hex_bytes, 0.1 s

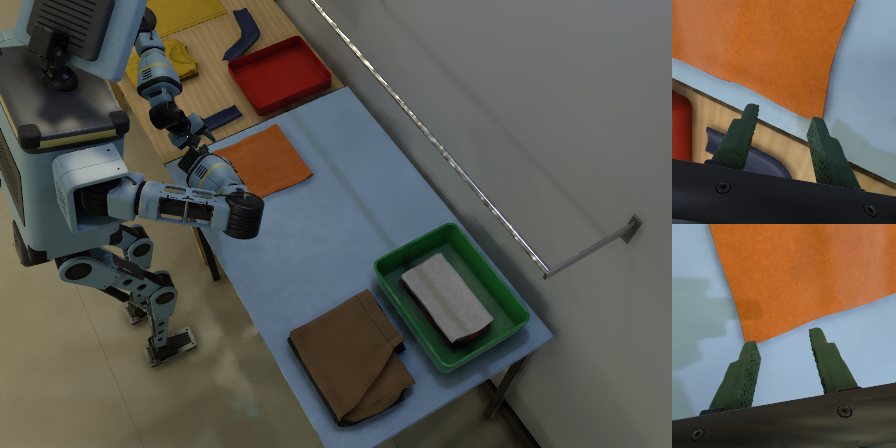R -320 1646 1209, 40 89 23, 76 -46 46, 45. L -428 1649 1386, 39 89 23, -77 45 -45, 45. Base. Camera 1730, 0 84 55, 100 1 0

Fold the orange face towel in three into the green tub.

80089E81F8B18068028B080976782374F7FB8018AF800800800
